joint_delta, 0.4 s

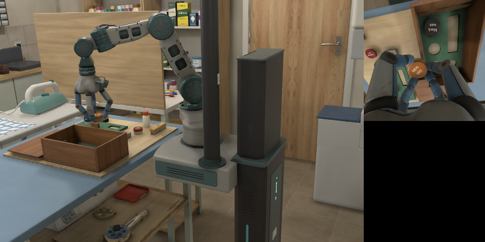R joints 52 -91 17 91 1 71 2, 470 118 154, 0 -1 -100, 81 59 0, 41, tips 0 -45 157, 18 0 159, 0 15 159, -35 0 158. Torso joints 574. Base. Camera -558 1188 584, 48 -82 -31, -87 -49 -4

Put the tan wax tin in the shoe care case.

R448479540506484449517485t500502500i495500498m500495498r506500498 B500500500
